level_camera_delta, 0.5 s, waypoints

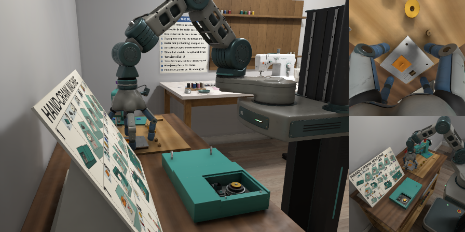R -142 288 807, 0 100 0, 26 0 -96, 114, tips 0 -66 157, 66 0 157, 0 67 157, -66 0 158. Base. Camera 324, 0 26 97, 100 0 0

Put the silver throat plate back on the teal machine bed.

R500500500500500500475t500513500i488500500m500488500r511500500 B500500500
